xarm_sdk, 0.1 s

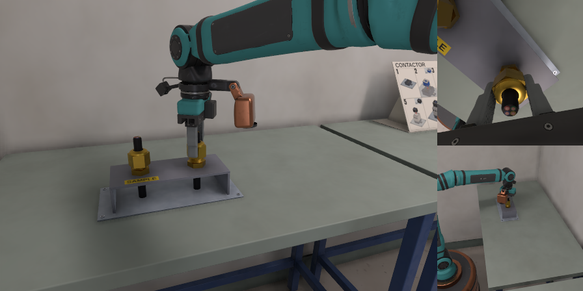R 553 298 109, 0 0 -100, 95 -30 0, 40. Camera -74 308 350, 93 -9 -35, -10 -100 1
arm.set_servo_cartesian([553.0, 298.0, 108.9, 180.0, -0.1, 72.7])
arm.set_gripper_position(310)

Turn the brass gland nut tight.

arm.set_servo_cartesian([552.9, 298.6, 108.7, 180.2, -0.4, 62.2])
arm.set_gripper_position(3)
